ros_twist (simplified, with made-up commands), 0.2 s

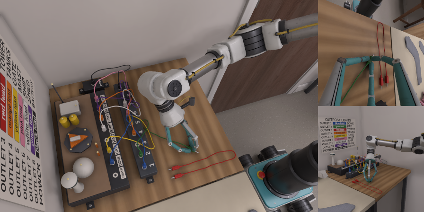R 515 -186 16, -35 53 -78, 51 80 32, 8, tips 0 -11 199, 7 4 199, -10 7 199. Base. Camera 756 39 802, -20 -47 -86, -95 32 5

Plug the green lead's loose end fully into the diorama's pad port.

twist: {linear: {x: -0.001, y: -0.004, z: 0.063}, angular: {x: 0.00, y: 0.00, z: 0.00}}
gripper: {position: 0.000}
thumb: {thumb_x: 0.000, thumb_y: 0.008, thumb_z: -0.001}
index: {index_x: 0.000, index_y: 0.000, index_z: 0.000}
middle: {middle_x: 0.005, middle_y: -0.005, middle_z: -0.004}
cmd_vel: {linear: {x: 0.000, y: 0.000}, angular: {z: 0.00}}
